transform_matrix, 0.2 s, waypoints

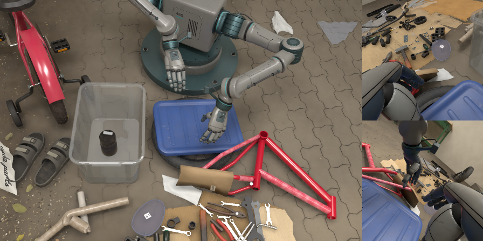R 428 100 304, 13 17 -98, 77 60 21, 93, tips 15 -8 122, 21 102 120, 4 102 123, -12 103 120, -28 100 99. L 557 274 225, -3 -39 -92, -91 -37 18, 74, tips 15 -5 122, 21 -93 122, 4 -95 123, -12 -97 119, -28 -95 102. Camera 1338 400 1408, -54 -16 -82, -40 91 9
right matrix: -0.625 0.770 0.128 0.428 0.779 0.604 0.170 0.100 0.053 0.206 -0.977 0.304; gripper: 0.093; thumb: 0.015 -0.008 0.122; index: 0.021 0.102 0.120; middle: 0.004 0.102 0.123; ring: -0.012 0.103 0.120; little: -0.028 0.100 0.099
left matrix: 0.407 -0.913 -0.025 0.557 -0.845 -0.366 -0.390 0.274 0.347 0.180 -0.921 0.225; gripper: 0.074; thumb: 0.015 -0.005 0.122; index: 0.021 -0.093 0.122; middle: 0.004 -0.095 0.123; ring: -0.012 -0.097 0.119; little: -0.028 -0.095 0.102

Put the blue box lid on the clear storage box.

right matrix: -0.720 0.683 0.123 0.388 0.692 0.692 0.204 0.133 0.054 0.232 -0.971 0.296; index: 0.021 0.101 0.120; middle: 0.004 0.103 0.123
left matrix: 0.451 -0.891 -0.057 0.559 -0.801 -0.376 -0.466 0.274 0.393 0.255 -0.883 0.209; gripper: 0.077; thumb: 0.014 -0.002 0.122; index: 0.021 -0.094 0.122; little: -0.027 -0.094 0.102
